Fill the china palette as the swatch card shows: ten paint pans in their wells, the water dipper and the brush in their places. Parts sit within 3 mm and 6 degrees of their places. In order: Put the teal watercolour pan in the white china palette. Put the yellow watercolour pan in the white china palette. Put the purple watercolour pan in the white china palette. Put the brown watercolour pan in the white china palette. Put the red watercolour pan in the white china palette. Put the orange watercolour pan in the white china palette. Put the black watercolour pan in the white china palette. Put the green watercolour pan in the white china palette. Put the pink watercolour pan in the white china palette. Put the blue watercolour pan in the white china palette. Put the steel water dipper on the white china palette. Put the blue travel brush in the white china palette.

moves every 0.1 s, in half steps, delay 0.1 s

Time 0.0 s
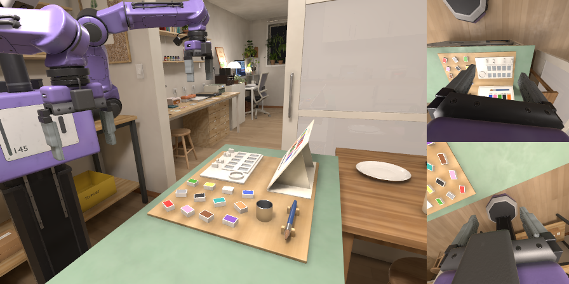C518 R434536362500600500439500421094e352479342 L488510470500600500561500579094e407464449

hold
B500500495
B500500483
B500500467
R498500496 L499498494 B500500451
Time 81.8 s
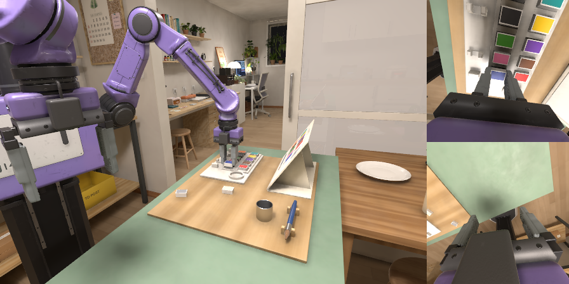C518 R449536326500600500432500426094e366479312 L511583442500600500590500456031e454467438

L500508500
hold
L500502500500500500510
L500500500500500500509
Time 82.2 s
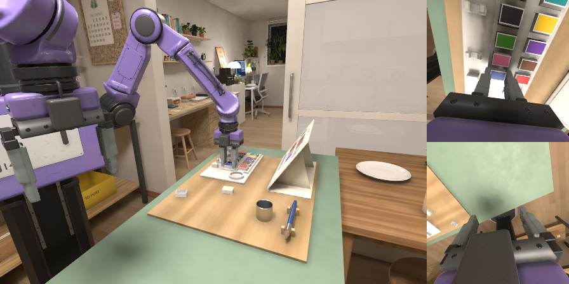C518 R449536326500600500432500426094e366479312 L511585442500600500590500456032e455467438

hold
hold
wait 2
L500482498
L501466492
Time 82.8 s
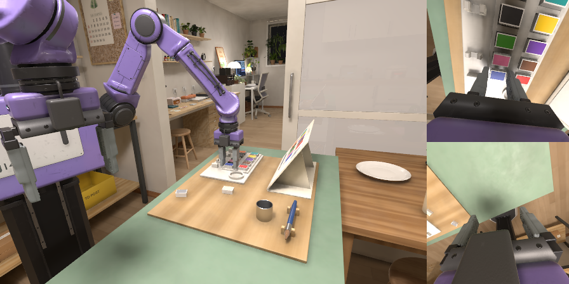C518 R449536326500600500432500426094e366479312 L511584442499600500590500456040e454467438

L508452465500502500500
L517452434500502500504
L526464401500504500500
L532482382e504514441
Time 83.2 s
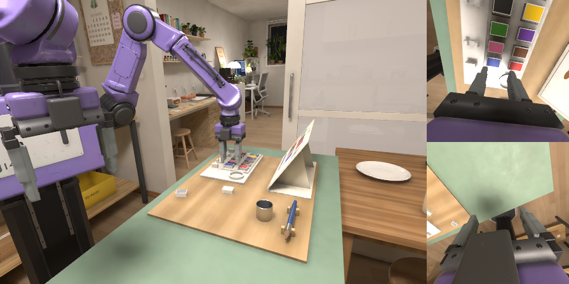C518 R449536326500600500432500426094e366479312 L513576432500600500589500455044e451466434

L535496372500504500500e513524434
L535500370500504500505e517530434
L535500370e518534440
L533500370498502500500e520538442
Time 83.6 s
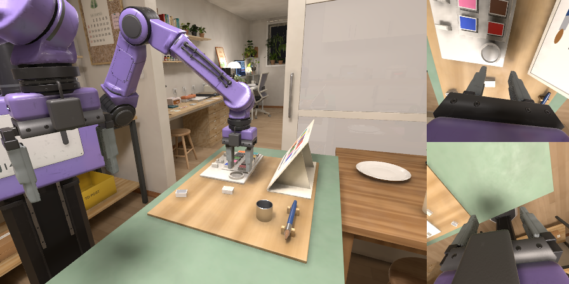C518 R449536326500600500432500426094e366479312 L519575409500600501588501453049e453470422

L533500370498504498500
L535500370498504498504
L533500374
L530502384498502500500
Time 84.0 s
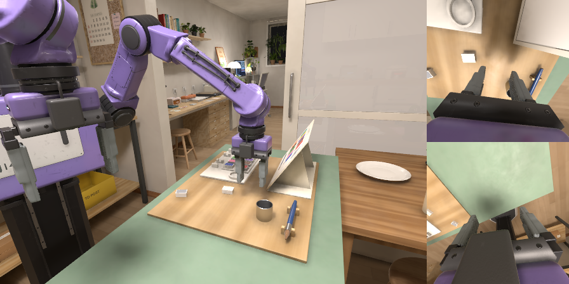C518 R449536326500600500432500426094e366480312 L525575386500600500588500452053e457478412

L525502407
L519504432500502500500
L512504461
L504506483
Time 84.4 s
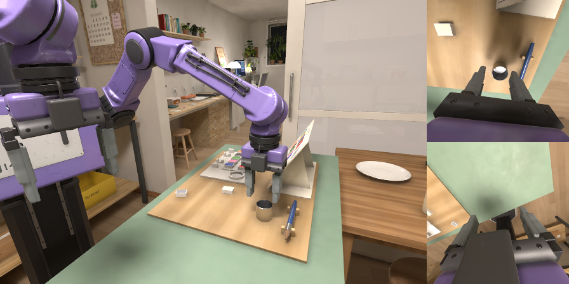C518 R449536326500600500432500426094e366480312 L528576372499600501587501451053e460486406

hold
hold
hold
hold
hold
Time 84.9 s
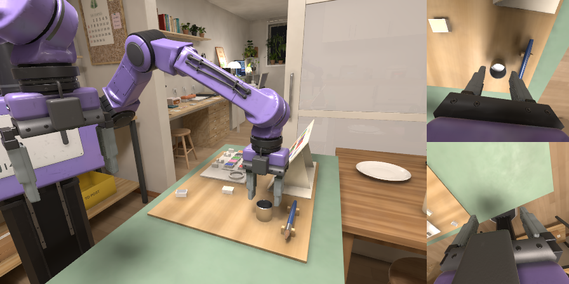C518 R449536326500600500432500426094e366480312 L528576372500600500587500451053e460486406

L500510500
L500522502
L500530502
L500530500498500500500
L500526500
